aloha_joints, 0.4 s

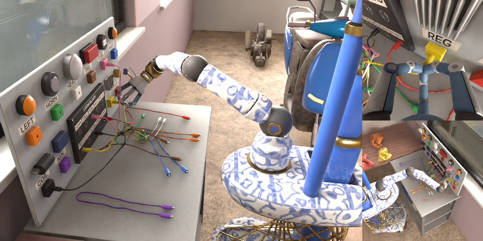R joints 13 61 -48 67 98 84 15, 693 -228 89, 64 49 -59, 23 -85 -47, 0, tips 0 -7 133, 7 4 130, -6 6 133. Torso joints 420. Base. Camera 264 972 742, 11 -85 -51, -99 -13 1
[0.223, 1.061, -0.842, 1.166, 1.703, 1.465, 0.264, 0.00, 0.000, -0.007, 0.133, 0.007, 0.004, 0.130, -0.006, 0.006, 0.133, 0.420, 0.000, 0.000, 0.000]

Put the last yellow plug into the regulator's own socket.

[0.224, 1.059, -0.842, 1.171, 1.702, 1.467, 0.261, 0.11, 0.000, -0.016, 0.133, 0.013, 0.008, 0.132, -0.014, 0.008, 0.132, 0.420, 0.000, 0.000, 0.000]
